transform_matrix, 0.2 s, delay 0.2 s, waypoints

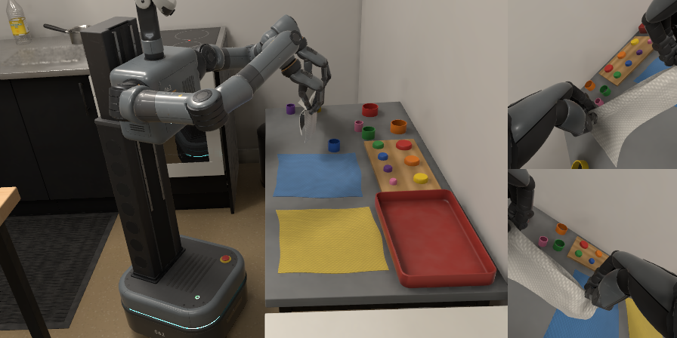R 534 126 176, -1 -1 -100, 98 22 -1, 0, tips 17 39 122, 24 50 125, 6 48 125, -13 48 121. L 485 305 180, -1 0 -100, -97 -23 1, 0, tips 19 -52 118, 25 -65 126, 6 -63 123, -14 -58 121. Base. Camera 1019 -1259 829, -39 77 -51, 91 42 -7
right matrix: -0.219 0.976 -0.008 0.534 0.976 0.218 -0.007 0.126 -0.005 -0.010 -1.000 0.176; gripper: 0.000; thumb: 0.017 0.039 0.122; index: 0.024 0.050 0.125; middle: 0.006 0.048 0.125; ring: -0.013 0.048 0.121
left matrix: 0.225 -0.974 -0.014 0.485 -0.974 -0.225 0.003 0.305 -0.006 0.013 -1.000 0.180; gripper: 0.000; thumb: 0.019 -0.052 0.118; index: 0.025 -0.065 0.126; middle: 0.006 -0.063 0.123; ring: -0.014 -0.058 0.121
base: 0.000 0.000 0.000

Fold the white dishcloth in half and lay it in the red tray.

right matrix: -0.219 0.976 -0.009 0.533 0.976 0.218 -0.007 0.127 -0.005 -0.010 -1.000 0.176; thumb: 0.022 0.072 0.104; index: 0.022 0.026 0.113; middle: 0.006 0.036 0.118; ring: -0.013 0.048 0.120
left matrix: 0.225 -0.974 -0.015 0.485 -0.974 -0.226 0.004 0.305 -0.007 0.013 -1.000 0.180; thumb: 0.022 -0.073 0.106; index: 0.023 -0.038 0.115; middle: 0.006 -0.056 0.120; ring: -0.014 -0.060 0.121
base: 0.008 -0.001 -0.206
